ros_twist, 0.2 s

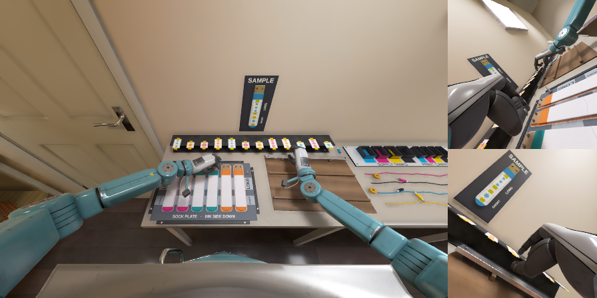R 559 -320 66, 77 0 -64, 64 -12 76, 10, tips 15 29 124, 15 64 126, 6 43 74. L 474 24 68, 29 -49 -82, -44 69 -57, 0, tips 21 -44 80, 17 -47 124, 6 -43 74. Base. Head 0 50. Camera 111 0 627, 64 0 -77, 0 -100 0

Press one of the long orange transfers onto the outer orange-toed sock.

right_twist: {linear: {x: 0.009, y: 0.002, z: -0.003}, angular: {x: 0.00, y: 0.00, z: 0.00}}
right_gripper: {position: 0.009}
right_thumb: {thumb_x: 0.000, thumb_y: 0.000, thumb_z: 0.000}
right_index: {index_x: 0.000, index_y: 0.000, index_z: 0.000}
right_middle: {middle_x: 0.000, middle_y: 0.000, middle_z: 0.000}
left_twist: {linear: {x: 0.007, y: -0.025, z: -0.014}, angular: {x: 0.01, y: -0.06, z: -0.07}}
left_gripper: {position: 0.000}
left_thumb: {thumb_x: 0.000, thumb_y: 0.000, thumb_z: 0.000}
left_index: {index_x: 0.000, index_y: 0.000, index_z: 0.000}
left_middle: {middle_x: 0.000, middle_y: 0.000, middle_z: 0.000}
cmd_vel: {linear: {x: 0.000, y: 0.000}, angular: {z: 0.00}}
head: {pan: 0.00, tilt: 0.00}
